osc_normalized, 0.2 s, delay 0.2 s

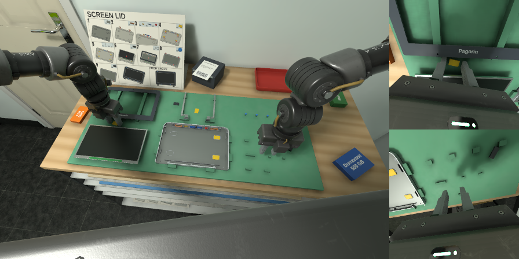R 349 -283 84, 0 0 -100, -23 -97 0, 28. L 577 260 26, 0 0 -100, -40 -92 0, 36. Base. Head -7 58. Camera 119 -9 632, 53 -7 -85, -13 -99 0

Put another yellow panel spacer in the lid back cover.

[0.000, 0.000, 0.000, 0.000, 0.000, 0.000, 0.49, 0.000, 0.000, 0.000, 0.000, 0.000, 0.000, 0.67, 0.000, 0.000, 0.000, 0.000, 0.000]
